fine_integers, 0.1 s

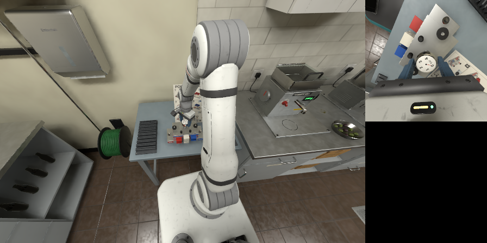R 480 -2 1007, 0 0 -100, 84 54 0, 56. Base. Camera -2 132 1620, 62 -15 -77, -23 -97 0
48033,-243,100658,15020,27584,-24,5631,0,0,0

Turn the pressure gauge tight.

48056,-241,100637,7255,30642,-56,5630,-16,0,0
